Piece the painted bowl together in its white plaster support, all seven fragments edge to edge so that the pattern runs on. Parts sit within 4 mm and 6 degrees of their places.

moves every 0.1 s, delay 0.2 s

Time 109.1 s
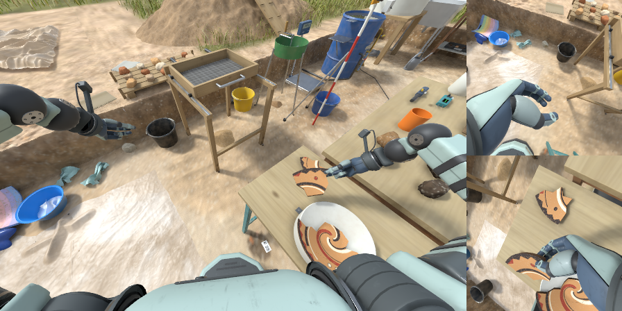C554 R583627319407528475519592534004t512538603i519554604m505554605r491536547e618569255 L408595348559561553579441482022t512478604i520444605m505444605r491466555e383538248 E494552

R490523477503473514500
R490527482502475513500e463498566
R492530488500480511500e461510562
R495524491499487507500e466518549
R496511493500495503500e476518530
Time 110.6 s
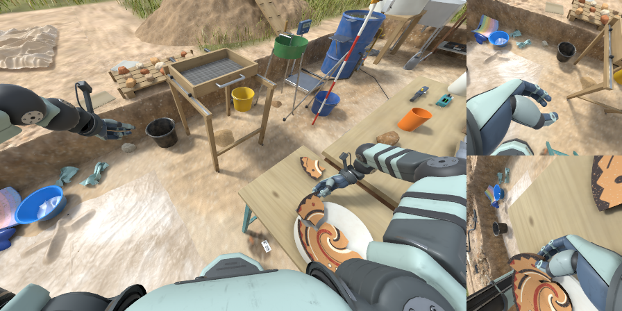C554 R580645307427499431470591530004t512538603i519554604m505554605r491536547e605572281 L408595347559561553578441482022t512478604i520444605m505444605r491466555e383538247 E494552

R496502493500499500500
R496502492500498499500t501510496i500496499m500494498
R496502494t500503499i500499500m500498500
R497501496500500500500t500499500i500501500m500501500
hold
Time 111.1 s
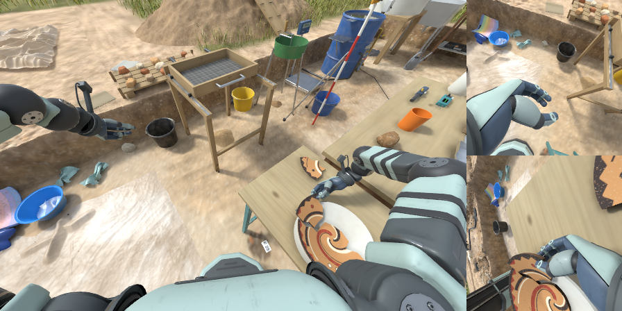C554 R580648306429499429470591529004t512537603i519554604m505554604r491536547e604573282 L408595347559561553578441482022t512478604i520444605m505444605r491466555e383538247 E494552

Ri500501500m500501500
Rt500500499i500501500m500501500
Rt500497500i500503500m500503500
Rt500496500i500503500m500504500
Ri500502500m500502500
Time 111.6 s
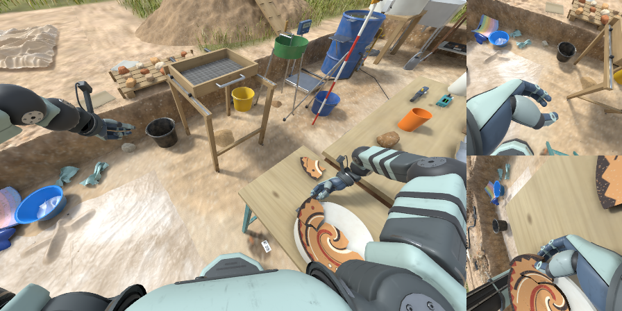C554 R580648306430499429469591529008t512535603i519556604m505556605r491536547e604573282 L408595347559561553578441482022t512478604i520444605m505444605r491466555e383538247 E494552

Rt500494500r500499503
R498499497t500491501i500501501m500499500r500498505 L497500498
R496498502m500498500r500498506
R494497507t500494501r500499505
R493496511i500499500r500499504
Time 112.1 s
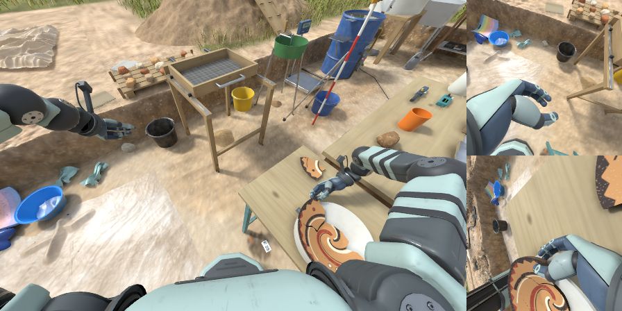C554 R580648306430499429469591529020t512527604i519559605m505558605r491535550e603573283 L408595347559561553579441482022t512478604i520444605m505444605r491466555e383538247 E494552

R493493513i500498500
R494482510t501499500i501497500
R495469505
R496460501i500499500
R496459499
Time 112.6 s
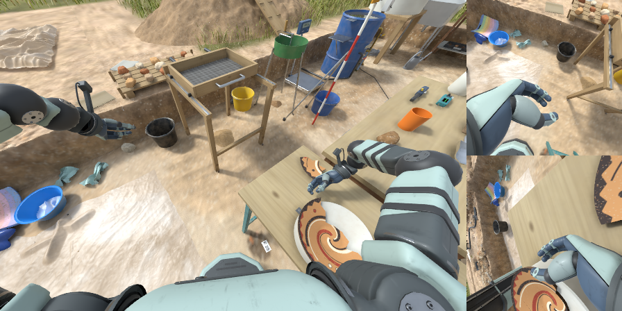C554 R578642313430499429469591529022t512522605i520557605m505557605r491533555e599569286 L408595347559561553579441482022t512478604i520444605m505444605r491466555e383538247 E494552

R497473498
hold
hold
hold
hold
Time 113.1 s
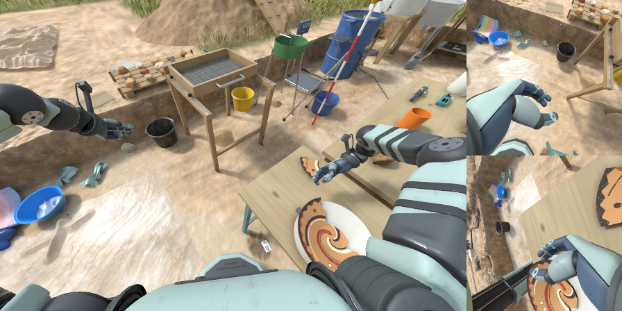C554 R578629315430499429470591529022t513522605i520557605m505557605r491533555e600560285 L408595347559561553578441482022t512478604i520444605m505444605r491466555e383538247 E494552

hold
R496501496
R496502496
hold
hold
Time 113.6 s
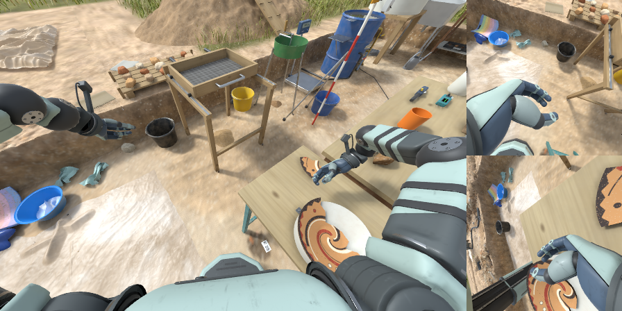C554 R577629315430499429469591529022t513522605i520557605m505557605r491533555e599561285 L408595347559561553579441482022t512478604i520444605m505444605r491466555e383538247 E494552

hold
hold
B499500499
B498501492
B496503481
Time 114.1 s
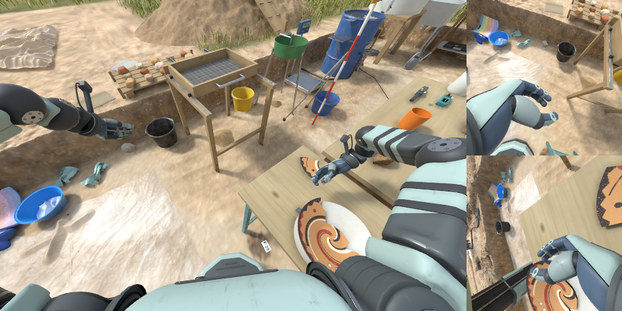C554 R577630315430499429470591529022t513522605i520557605m505557605r491533555e600561284 L408595347559561553579441482022t512478604i520444605m505444605r491466555e383538247 E494552

B494506467
B492509453
B489512439
B486515429
B484517424
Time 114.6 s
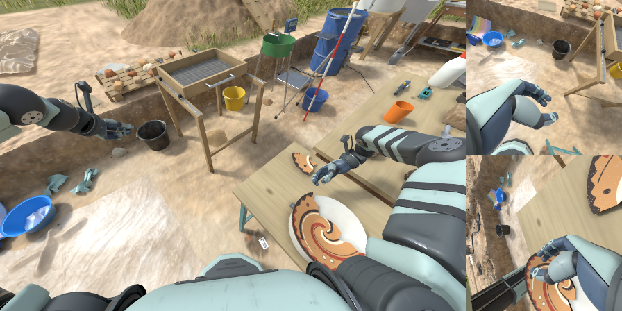C554 R577630314430499428469591529022t513522605i520557605m505557605r491533555e601561281 L408595347559561553579441482022t512478604i520444605m505444605r491466555e383538249 E494552

B485516422
B486514420
B488512421
R497501496 B489510425
B491509430
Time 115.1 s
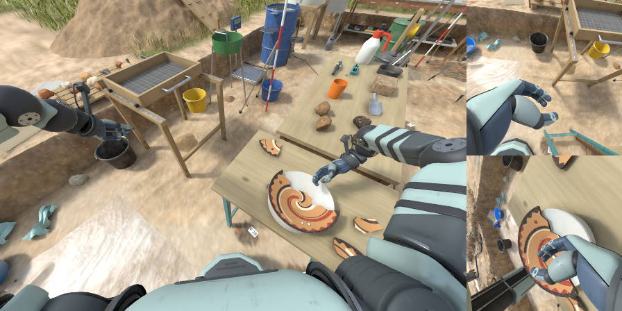C554 R577629314430500428470591529022t513522605i520557605m505557605r491533555e602560279 L408595346559561553578441482022t512478604i520444605m505444605r491466555e383539248 E494552

B492508436
R496500497500502500500 B493507444
R496500498 B493506454
B494505465
B496503476
